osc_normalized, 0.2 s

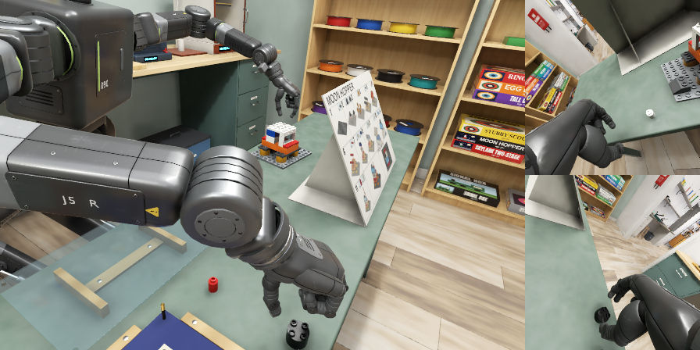R 558 -483 826, 0 1 -100, 95 31 0, 45, tips 15 17 124, 24 77 125, 6 77 125, -10 40 66, -22 39 60. L 577 369 821, 0 0 -100, -98 21 0, 17, tips 15 -25 124, 15 -69 125, 6 -44 74, -10 -40 66, -21 -39 60. Base. Camera 492 -760 1173, 1 87 -49, 100 3 8

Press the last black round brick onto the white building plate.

[-0.002, 0.001, -0.018, 0.000, 0.000, 0.000, 0.06, 0.000, 0.000, 0.000, 0.000, 0.000, 0.000, 0.000, 0.000, 0.000, 0.000, 0.000, 0.000, 0.000, 0.000, 0.000, 0.000, 0.000, 0.000, 0.000, 0.000, 0.000, 0.65, 0.000, 0.000, 0.000, 0.000, 0.000, 0.000, 0.000, 0.000, 0.000, 0.000, 0.000, 0.000, 0.000, 0.000, 0.000, 0.000, 0.000, 0.000]
